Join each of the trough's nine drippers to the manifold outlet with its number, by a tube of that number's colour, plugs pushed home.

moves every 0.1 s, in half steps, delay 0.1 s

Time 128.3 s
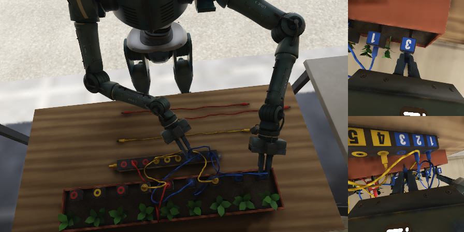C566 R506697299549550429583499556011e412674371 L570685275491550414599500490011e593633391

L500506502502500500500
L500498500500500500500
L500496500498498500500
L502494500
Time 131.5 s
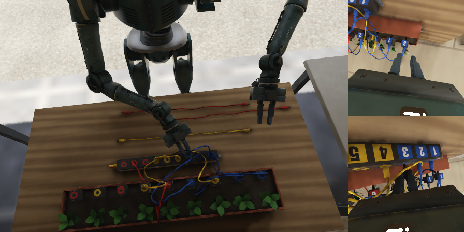C566 R507705298549550429583499556011e413676373 L574674319492549413600500490024e606619431

R500508502
hold
hold
R500518502504500502500
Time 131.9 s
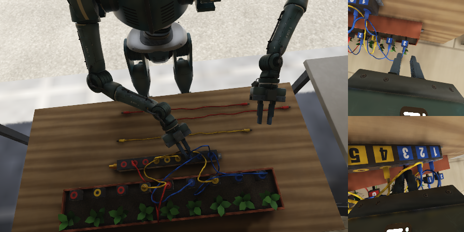C566 R507706298549550428583499556011e414677373 L574674319492549413600500490024e606619431

R500530504506500504500
R498538504508500505500
R498548506510500507500
R496554506512500507500
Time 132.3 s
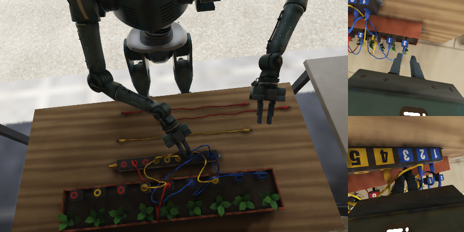C566 R507707298549550429583500556011e414677373 L574673319492549413600500490024e606619431

R495554508512500507500
R496556506
hold
R496554506
